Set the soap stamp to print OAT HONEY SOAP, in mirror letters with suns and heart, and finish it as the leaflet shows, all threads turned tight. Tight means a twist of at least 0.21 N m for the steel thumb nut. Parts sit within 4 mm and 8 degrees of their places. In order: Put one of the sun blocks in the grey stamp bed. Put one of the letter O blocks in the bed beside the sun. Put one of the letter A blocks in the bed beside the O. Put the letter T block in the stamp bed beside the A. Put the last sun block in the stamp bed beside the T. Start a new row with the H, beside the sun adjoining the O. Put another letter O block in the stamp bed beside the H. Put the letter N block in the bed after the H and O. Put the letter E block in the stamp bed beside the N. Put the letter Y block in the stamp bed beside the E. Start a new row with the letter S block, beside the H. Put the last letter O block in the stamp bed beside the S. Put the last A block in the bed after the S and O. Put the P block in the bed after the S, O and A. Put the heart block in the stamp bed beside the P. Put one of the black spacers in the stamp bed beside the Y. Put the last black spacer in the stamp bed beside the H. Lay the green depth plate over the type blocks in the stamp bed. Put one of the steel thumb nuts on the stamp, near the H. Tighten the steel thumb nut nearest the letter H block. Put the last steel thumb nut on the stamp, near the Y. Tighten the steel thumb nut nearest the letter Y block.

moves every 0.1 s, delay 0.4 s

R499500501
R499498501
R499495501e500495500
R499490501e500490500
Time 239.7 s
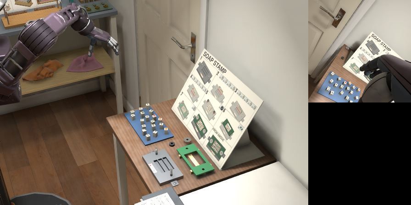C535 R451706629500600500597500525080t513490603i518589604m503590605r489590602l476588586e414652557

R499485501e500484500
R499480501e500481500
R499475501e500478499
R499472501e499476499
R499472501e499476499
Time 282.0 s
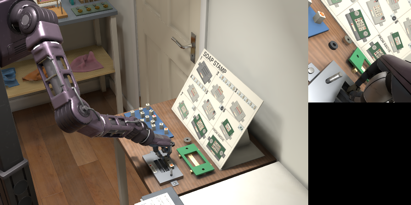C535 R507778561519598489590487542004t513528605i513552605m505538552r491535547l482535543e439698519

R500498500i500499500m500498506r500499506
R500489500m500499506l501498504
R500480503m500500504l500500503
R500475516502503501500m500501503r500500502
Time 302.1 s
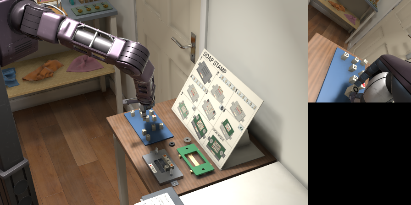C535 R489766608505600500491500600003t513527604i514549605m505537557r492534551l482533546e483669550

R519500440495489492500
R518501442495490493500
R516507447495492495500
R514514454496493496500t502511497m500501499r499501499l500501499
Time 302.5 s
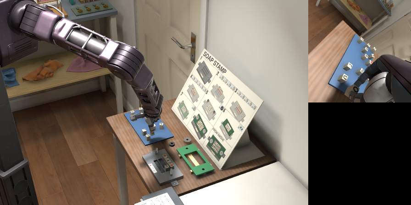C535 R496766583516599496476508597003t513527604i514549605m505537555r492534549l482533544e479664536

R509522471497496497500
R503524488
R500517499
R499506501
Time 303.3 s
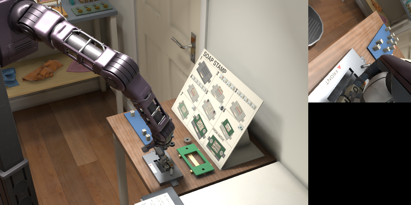C535 R505775555526596491462519591003t513527604i514549605m505538553r491536547l482535543e475669532

R503504498501502498500
R500503500
R498502500
R496502499
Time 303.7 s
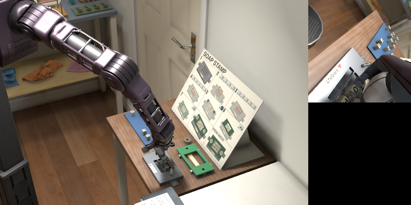C535 R506775554527596492463518591003t513527604i514549605m505538553r491536547l482535543e475670532

R498501500498501505500
R502501502496501509500
R503501503496501507500
R501500502
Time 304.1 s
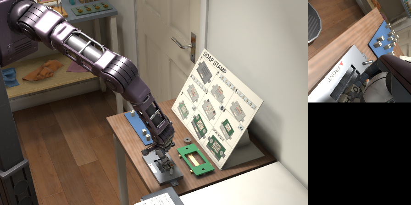C535 R506777553528596492465518592003t513527604i514549605m505538553r491536547l482535543e474671532

hold
hold
hold
Rt501508498i500493498
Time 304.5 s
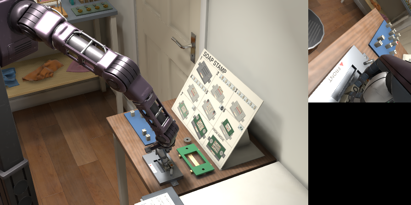C535 R506778554520597488464519591003t513527604i514549605m505538553r491536547l482535543e475673535

Rt500502499i500498499
Rt500499500i500501500
Rt500496500i500503500
Rt500496500i500504500
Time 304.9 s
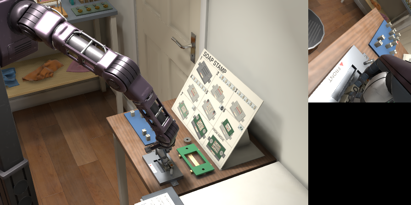C535 R506778554520597488464519591003t513527604i514549605m505538553r491536547l482535543e475673535

hold
Rt500499500i500503500m500498503r500500502l500499503
Rm500499503r500499503
R499497501i499502500m500499506r500498506l501498505
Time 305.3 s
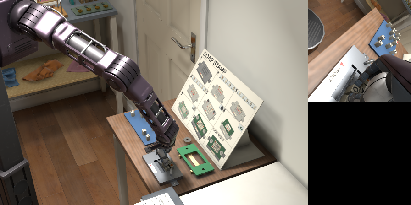C535 R506778553520597488464519591007t513525604i514552605m505538553r491536547l482535543e475673535

R499487501m500500503l500500503
R498478505500500501500r500500503l500500502
R495475519501500501500m500500502r500500502l500500501
R490479537502501502500l500500501
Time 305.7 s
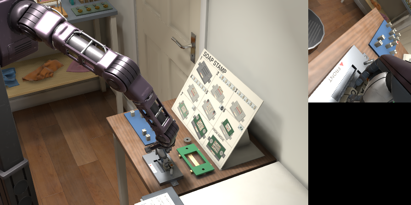C535 R506778554520597488464519591010t513523604i513555605m505537555r491535549l481534545e475673535

R487487552503501504500r500500502
R485495560503502505500m500500502l501500501
R485499564504502506500
R485499563504502506500m500500502
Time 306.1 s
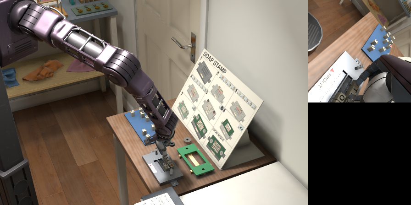C535 R505771556519597488464518592011t513523604i513556605m505537558r491534553l481534548e476666532

R484499562504502506500m500500502l500499501
R483499564504502506500
R484499564504503506500
R485500562504502505500
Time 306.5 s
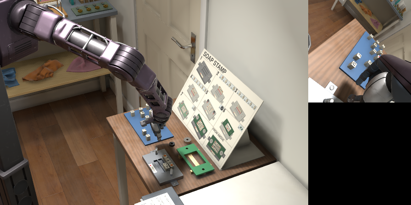C535 R500768582512599493466511593011t513523604i513556605m505536561r491534555l482533549e479666538

R485503557504502504500
R487508550503501503500
R490515533502501502500
R494519517
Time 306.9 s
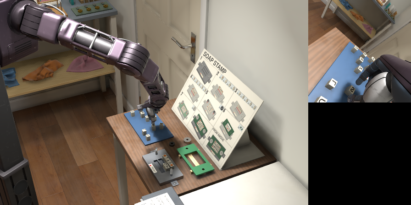C535 R494768607504600498468503595010t513523604i513556605m505536562r491534555l482533550e483670551

R497513505
R499505501
hold
R499499500500500500500
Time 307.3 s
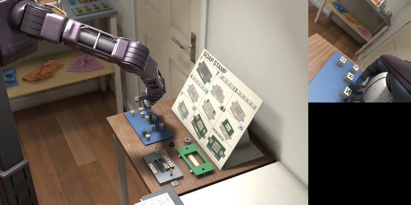C535 R490773625500600501470499595010t513523604i513556605m505536562r491534555l482533550e483676565

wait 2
R499503500
R499509500500499500500
R498511500500498500500
R498508501
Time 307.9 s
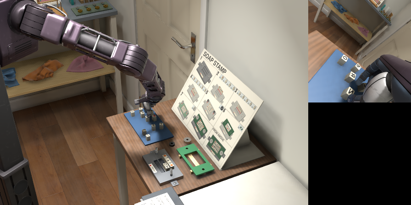C535 R490775625500600501470499595010t513523604i513556605m505536562r491534555l482533550e482680566

R499504500
hold
R499500500
hold
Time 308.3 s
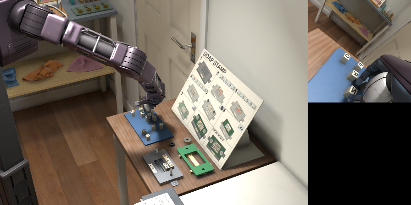C535 R490778625500600501469498595010t513523604i513556605m505536562r491534555l482533550e480682568

hold
Rt499504500i500495500
hold
Rt500504500i501495500
Rt500504500i500495500
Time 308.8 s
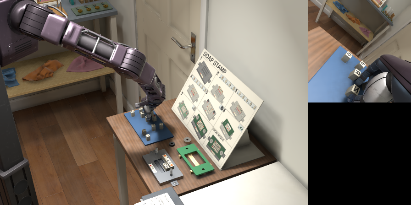C535 R490779625500600501468498595010t513523604i513556605m505536562r491534555l482533550e480683568

Ri500495500
Rt500501500i500497499
Rt501506498i501493497m500500499r500500499l501500499
Rt501511496i502489495m500500497r500500497l501500498
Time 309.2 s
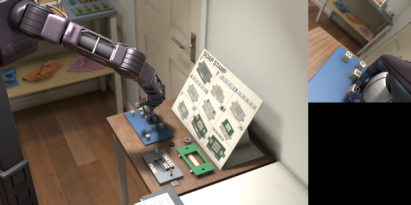C535 R490779625500600501468498595005t512527604i513552606m505536562r491534555l482533550e480683568

R499497500t502512496
R499488500t501512496m500500497l501500498
R499478499500499500500i502490497m500500497r500500498l501500498
R500471491500494499500r500500498
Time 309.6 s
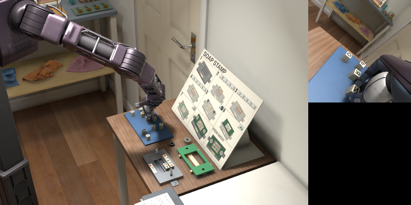C535 R490779625500600501468499595003t512527604i513550605m505536562r491534555l482533550e480683568

R503469481499488498500m500500497r500500498l500500498
R506477468499480497500
R508487458498474497500i501488496m500500497r500500498l500500498e504485484
R509496453497469496500
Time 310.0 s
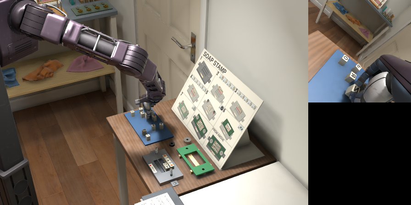C535 R490774625500600502467498594002t512528604i514550605m505537558r492534552l483533547e482680567

R509498453496466495500
R508500454494464495500t502511497m500501498r500501498l500501499
R508500454493463495500
R509500456493463496500
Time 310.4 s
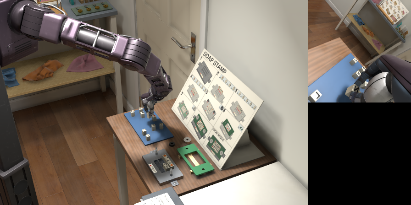C535 R493766611504600500442502581002t512528604i513550605m505537555r492534550l482533545e484671559

R509500456493464496500
R508500456492464496500
R508500455491465496500
R509500452491466496500
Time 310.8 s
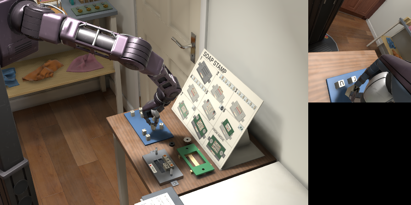C535 R496766593512599497411512543003t512528604i513549605m505538553r492535548l482534544e485668557

R509502452491469497500e497501488
R508509457492474498500e496509491
R507516464493480498500
R504522479496487498500
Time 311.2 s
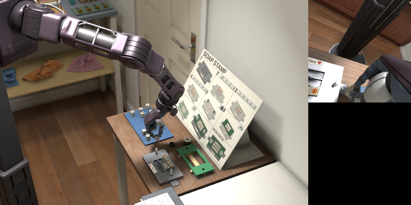C535 R500766575519598495402519496003t512528604i513549605m505538553r492535548l482534544e485666555

R501522492498493499500
R499514499
R498505501
hold
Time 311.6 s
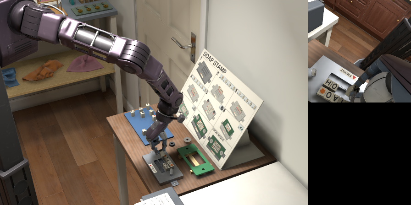C535 R503770558524597492409519462003t512528604i513549605m505538553r492535548l482534544e484668552

hold
R499499500
hold
hold
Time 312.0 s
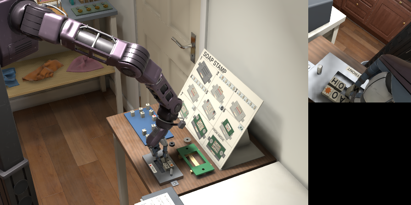C535 R503775558524597492411519459003t512528604i513549605m505538553r492535548l482534544e483673555

R500499500
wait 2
R499499500
R501501498500502500500
R502503497500503499500
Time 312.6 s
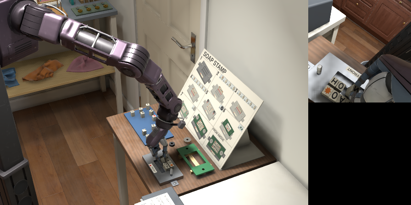C535 R504775557524597492411519459003t512528604i513549605m505538553r492535548l482534544e483673555

R502504498500503499500
R500503500
R497502500
R496501499500500501500
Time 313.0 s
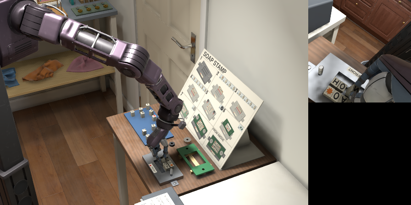C535 R504776557524597492410519460003t512528604i513549605m505538553r492535548l482534544e483674555

R499501499497500505500
R502500501496501509500
R501500503497501507500
hold
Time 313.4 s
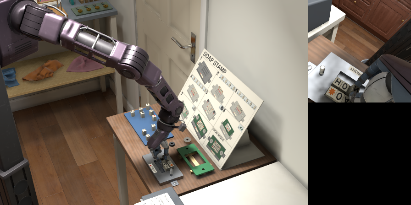C535 R504777556524597492410520462003t512528604i513549605m505538553r492535548l482534544e482675556

hold
hold
hold
R499499500
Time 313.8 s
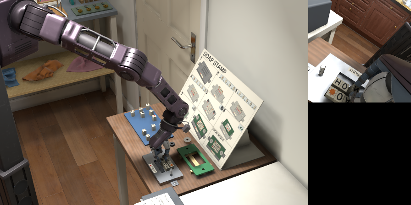C535 R505777556516598488408510462003t513528604i513550605m505538553r492535548l482534544e481680560

Rt501506498i501494498
Rt500499500i500499500
Rt500498500i500502500
Rt500496500i500504500
Rt500495500i500504500
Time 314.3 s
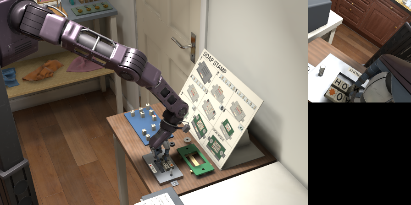C535 R504778556516598488408510462003t513528604i513550605m505538553r492535548l482534544e481680560

hold
hold
Rt500495501
R500494501
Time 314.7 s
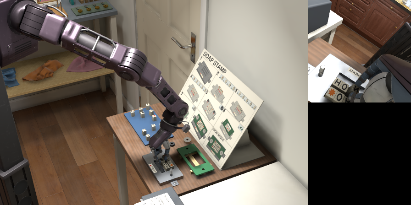C535 R504777556516598488408510462006t513526604i513552606m505538553r492535548l482534544e481680560

R500484501t500495501
R498477507501504500500t500498501i500501500m500500502r500500501l500500501
R495476518502512500500t500501500r500500503l500500503
R493482531504522499500m500499506r500499503l500499502
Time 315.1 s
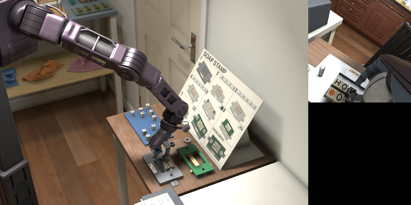C535 R504777556516598488408510462008t513525604i513555606m505538553r492535548l482534544e481680560

R493491540506529499500m500499503r500499505l500499504
R493497543507535498500m500498504
R493499543507538498500m500499503r500500503l501500503
R493499541507540499500m500499503
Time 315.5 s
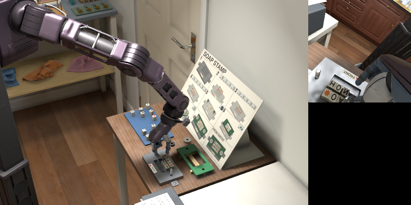C535 R504770559515598488406511468013t513521605i513556606m505537554r492534549l482534545e483673556

R493500538508540499500r500500501
R493500537508541499500m500501502r500500501l500500501
R493500536507541499500
R493499536507542500500
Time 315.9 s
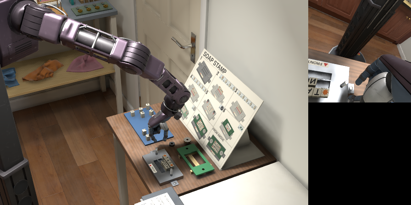C535 R502768576513599490402515514011t513522605i513556606m506535559r492533554l482533549e483672556

R493499535506542500500m500501501e500496493
R494499536506542500500
R494499535505541500500
R493500537505542500500
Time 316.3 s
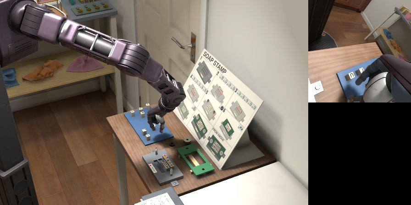C535 R500768591510599493425512565011t513522605i513556606m506536561r492534555l482533550e483672553

R493500538505542500500
R493499541505541501500
R493499543504540501500
R493502544503537501500
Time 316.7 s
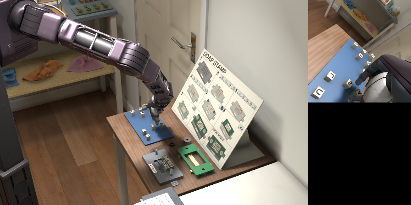C535 R498768605506600496472506596012t513522605i513556606m506537562r492534555l482533550e483670552

R493506542502532501500
R493512533502524501500
R494518521501516501500
R497517509500509500500
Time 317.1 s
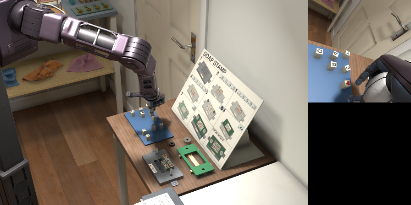C535 R496768621503600500528500596012t513522605i513556606m506537562r492534555l482533550e485670561

R498509503
R499502500
hold
hold
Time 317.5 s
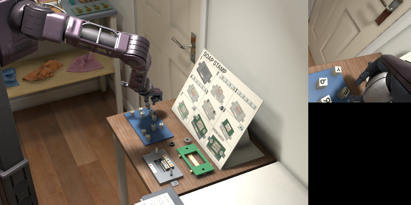C535 R495772635501600501560499580012t513522605i513556606m506537562r492534555l482533550e483676574

R499505500500501500500
R499511500500502500500
R499511500
R499507500
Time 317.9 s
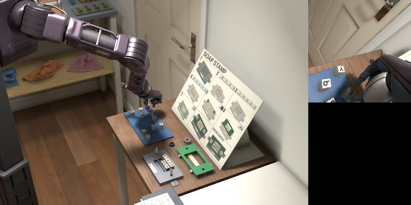C535 R494775635501600501563499578012t513522605i513556606m506537562r492534555l482533550e482678576

hold
hold
hold
Rt500505500i500494500
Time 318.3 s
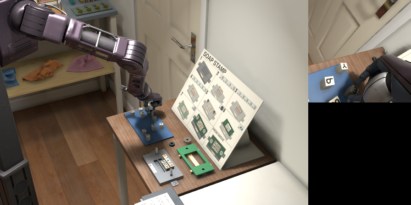C535 R495778635501600501564499577012t513522605i513556606m506537562r492534555l482533550e481681576

hold
Rt500505500i500493500
Rt500505500i501493500
Rt500501500i501496499
Rt500506498i501493497m500500499r500500499l500500499
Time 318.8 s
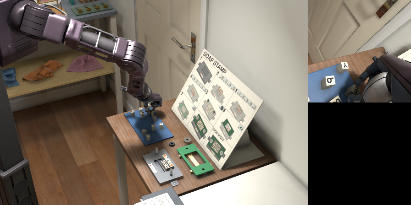C535 R494779635501600501564499577008t513524605i513553606m506537562r492534555l482533550e480681576

Rt501511496i502489495m500500497r500500498l500500498
Rt502514495i502488495r500500497l501500498
R499494501m500500497l501500498
R499484500t501513496m500500497r500500498l501501498
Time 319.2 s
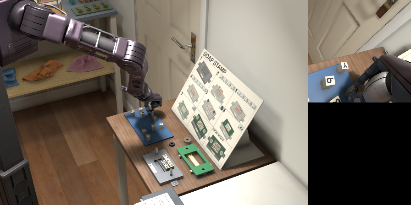C535 R494779635501600501564499577004t513526605i513549606m506537562r492534555l482533550e480681576

R500474494500502499500t501512497r500500498e511478491
R501468484500503498500m500500497r500500498l500500498
R502471469500505497500
R504482454499507496500t502512496m500500498r500500498l500500498
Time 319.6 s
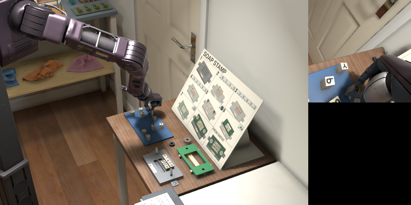C535 R494778635501600501564499577003t513527604i514549605m506537559r492534553l483533548e481681576

R505493443499509495500m500500498r500500498
R506498439499510494500e496495458
R506500439499511493500
R506500440499512493500m500501498r500501499l500501499
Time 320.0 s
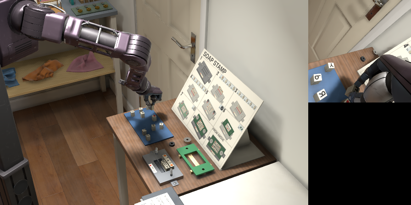C535 R495767627504600501568496573003t513527605i514549605m506537556r492533550l482533546e485672569

R506501440500512493500
R506500441500512492500
R506500441500512492500
R506500441500511493500r499501499l500501499
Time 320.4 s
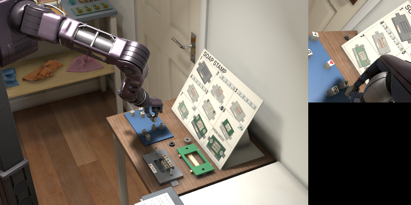C535 R498766603513599498577491563003t513527604i514549605m506537554r492533549l482533544e483670552

R506504445500509494500
R505512450500507495500
R504519464500505497500
R502523482
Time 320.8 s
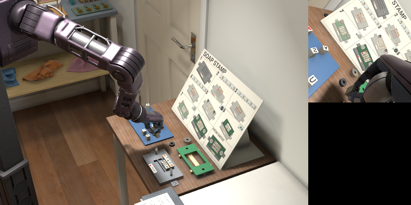C535 R500766579522597495585483550003t513527604i514549605m506538553r492534548l482534543e479668539

R500520495500501499500
hold
hold
hold
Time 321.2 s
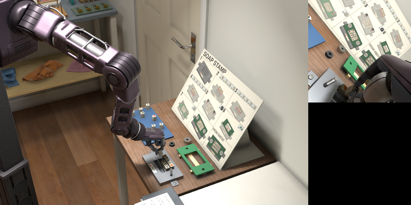C535 R502771561527596494588478542003t513527604i514549605m506538553r491535547l482535543e476669534

R502502499499501500500
R504504498
R504504499499501501500
R501503500
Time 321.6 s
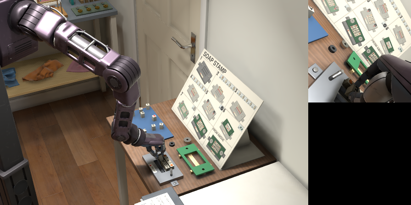C535 R502775560528596494588477542003t513527604i514549605m506538553r491535547l482535543e476674536

R498502500
R496502500499500500500e497502496
R499501500497500504500e499497496
R502500501496501508500
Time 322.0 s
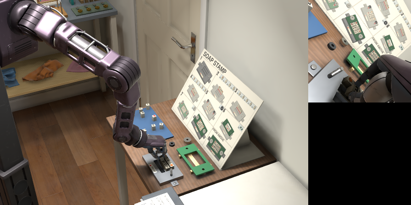C535 R504776559527596492589478541003t513527604i514549605m506538553r491535547l482535543e476675537

R502500502497501508500
hold
hold
hold
